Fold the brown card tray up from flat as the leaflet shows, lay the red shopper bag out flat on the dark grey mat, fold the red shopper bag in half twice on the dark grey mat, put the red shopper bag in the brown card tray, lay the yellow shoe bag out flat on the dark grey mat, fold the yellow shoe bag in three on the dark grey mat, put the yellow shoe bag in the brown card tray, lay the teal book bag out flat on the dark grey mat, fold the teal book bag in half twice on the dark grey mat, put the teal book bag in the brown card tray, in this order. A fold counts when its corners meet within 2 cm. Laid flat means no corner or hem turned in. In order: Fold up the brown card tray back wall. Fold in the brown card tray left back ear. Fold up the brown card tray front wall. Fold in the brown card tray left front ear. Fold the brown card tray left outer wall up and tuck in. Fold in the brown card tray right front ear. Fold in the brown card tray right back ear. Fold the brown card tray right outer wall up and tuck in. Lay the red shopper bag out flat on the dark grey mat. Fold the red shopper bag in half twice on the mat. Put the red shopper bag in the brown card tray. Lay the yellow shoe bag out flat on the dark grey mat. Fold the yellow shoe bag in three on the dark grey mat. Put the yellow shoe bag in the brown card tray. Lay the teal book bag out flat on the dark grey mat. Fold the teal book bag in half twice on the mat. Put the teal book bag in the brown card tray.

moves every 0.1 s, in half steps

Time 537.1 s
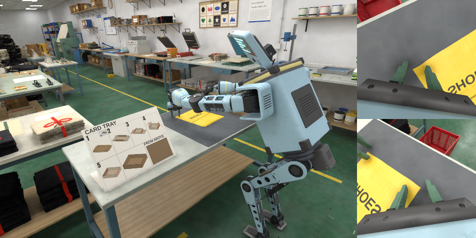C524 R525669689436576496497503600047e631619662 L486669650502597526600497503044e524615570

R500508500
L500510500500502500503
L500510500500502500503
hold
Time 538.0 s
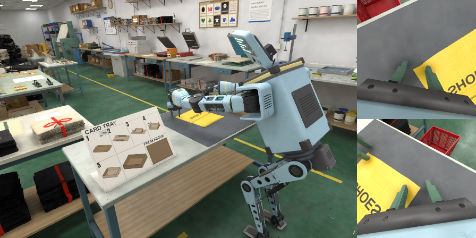C524 R525669689435576496497503600047e631619661 L486669650502596526600498503046e524616570

R499508496498500498495 L504510501498500498495
R500508492498500498487 L508510500498500498487
R499508486 L513510501500500498500
R498508482496500499491 L510510500500500498491
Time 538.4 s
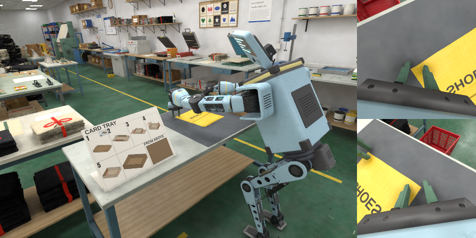C524 R525669688436576495497504600028e632619662 L488669650503597526600496503027e524616569

R498508482 L512510500
R500508488494500499490 L510510500499500496490
R499508484494498499490 L512510500499500494490
R500508488494500499493 L508510500499500496493
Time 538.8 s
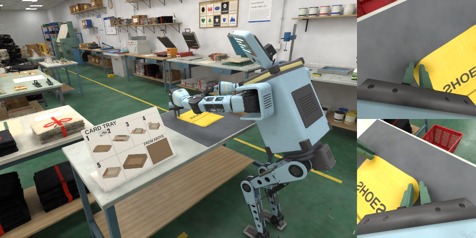C524 R525669686435576493497507600017e632620663 L490669651505596526600494503008e524617568

R499508486496500499492 L510510500499500494493
R499510484498498498492 L506510499501500494500
R498510490498498498495 L508510500499500496495
R498508488 L508510500
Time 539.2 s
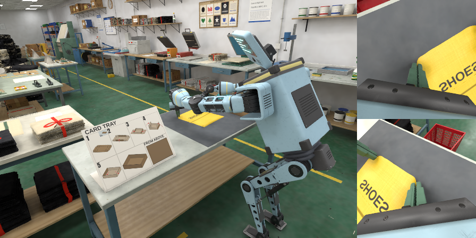C524 R525669685435576492497508600003e633620663 L491669651508596526600491503002e524617568

L504510499
R499506496500500498500 L502506498
R499490496502500498500 L502490498498500500500
R499470496506500499500 L502472498499500504500
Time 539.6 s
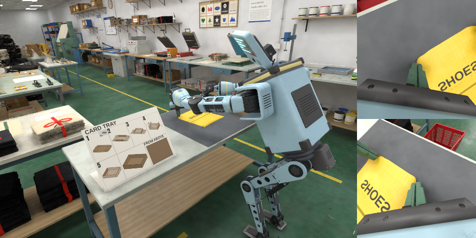C524 R525668684436576492497508600002e633620663 L492667650507596525600492503002e523617568

R500456498508500500500 L500456500501500506500
R502456500506500501500 L500458500499500506500e490476490
R500474500 L500474500499500504500
R500492500
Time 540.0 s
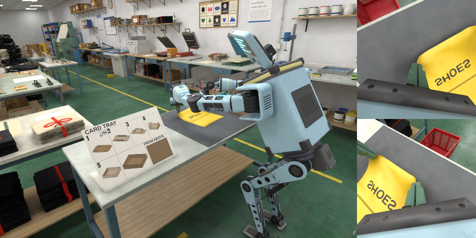C524 R525660683436576495497504600002e635616666 L492660650503597525600496503002e521613566

hold
hold
hold
R509492494511488504500 L507490492511516506500
R518484486520478508500 L515480483523534514500
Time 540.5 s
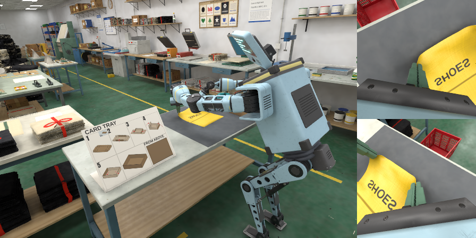C524 R526660683435576495494501600002e637616667 L492659650503596528600498498002e519615563

R525478481525472511500 L519474472530542516500
R528474478527468511500 L524470468534546515500
R532472475527466513500 L528468468534548517500
R533470471527466513500 L532466465537550519500
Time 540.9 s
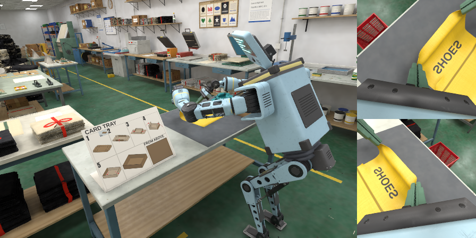C524 R532654678430571495472479594002e648616674 L497653644504587550593515467002e511621542

R538468466527466513500 L537464462537552519500
R543464460529466512500 L542462457537552519500
R544468458529466512500 L546464454534550517500
R544474456526470509500 L548470453530544516500
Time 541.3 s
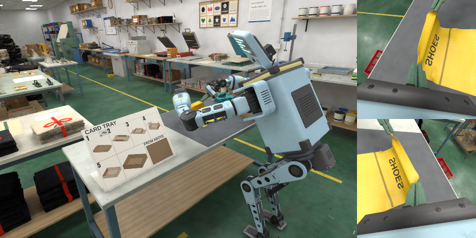C524 R541647670425565491453456577002e659615679 L506645634515572568571540442002e509625523

R549488453526474505500 L551486451520538518500e502502432
R555510448524480499500 L556510445508530517500e503496438
R558532443525486491500 L561534440495522517500e503492446
R559548441527492482500e511494504 L563550440484516522500
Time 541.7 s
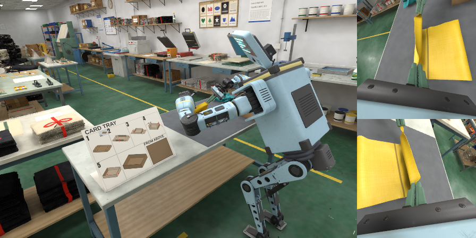C524 R552648658426567492442444559002e668614682 L519647622522569569550553431002e510624509

R559556441532494477500e496492501 L563558440475512526500
R558558443539492471500e473486496 L563560440468514533500
R553554448541492471500 L558554445466514534500
R546544456535494474500 L547544451471510528500
